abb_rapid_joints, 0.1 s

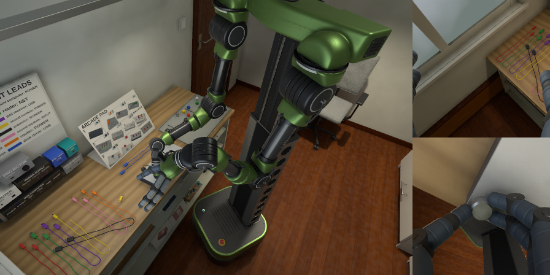R joints -4 -1 76 40 -62 102, 459 -135 61, -2 -1 -100, -39 -92 2, 15, tips 0 -17 144, 12 15 146, -12 15 146. L joints 0 8 133 34 -98 69, 597 166 522, 85 5 -53, -16 -93 -34, 126, tips 0 75 145, 12 -75 147, -12 -74 146. Torso joints 825. Base. Camera 658 595 1184, -38 -59 -72, -88 48 7
T_ROB_R: MoveAbsJ [-3.8,-0.6,75.5,39.7,-62.1,101.7], vmax, fine, tool0;
T_ROB_R: g_MoveTo 15.3;
T_ROB_R: Set_thumb [0.0,-17.5,144.3];
T_ROB_R: Set_index [11.5,15.1,145.7];
T_ROB_R: Set_middle [-11.5,14.8,145.8];
T_ROB_L: MoveAbsJ [-0.1,8.3,132.8,34.3,-97.8,68.8], vmax, fine, tool0;
T_ROB_L: g_MoveTo 126.1;
T_ROB_L: Set_thumb [0.0,75.1,145.3];
T_ROB_L: Set_index [11.5,-74.5,146.6];
T_ROB_L: Set_middle [-11.5,-74.3,146.1];
Set_torso [825.1];
Set_base [0.0,0.0,0.0];

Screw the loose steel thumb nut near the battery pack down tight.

T_ROB_R: MoveAbsJ [-6.9,-4.9,80.1,31.4,-45.0,128.1], vmax, fine, tool0;
T_ROB_R: g_MoveTo 0.4;
T_ROB_R: Set_thumb [0.0,-3.8,138.9];
T_ROB_R: Set_index [11.5,6.5,142.7];
T_ROB_R: Set_middle [-11.5,6.1,142.1];
T_ROB_L: MoveAbsJ [-0.1,8.3,132.9,34.2,-97.8,68.8], vmax, fine, tool0;
T_ROB_L: Set_thumb [0.0,74.5,145.2];
T_ROB_L: Set_index [11.5,-74.4,146.7];
T_ROB_L: Set_middle [-11.5,-74.3,146.2];
